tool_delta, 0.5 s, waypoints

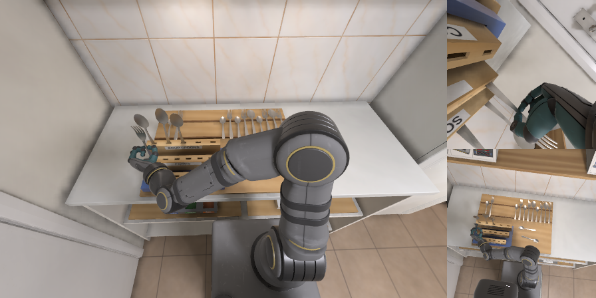R -240 427 336, -9 5 99, -100 0 -9, 0, tips 15 29 90, 16 46 91, 5 38 55. Base. Head -2 53. Camera 594, 0 80 60, 100 0 0

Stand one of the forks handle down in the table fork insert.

R525500501500500500499t501502499i501497498m500500500
